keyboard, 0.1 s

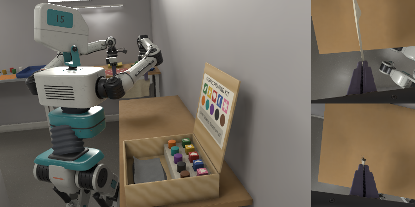R -87 431 1769, 0 100 0, 19 0 -98, 2. L -292 431 1731, 0 100 0, 19 0 -98, 2. Base. Camera 642, -2 33 94, 100 5 0

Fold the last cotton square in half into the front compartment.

R> a4 r5 s10 q1 z2 L> a3 r5 s11 q1 z2
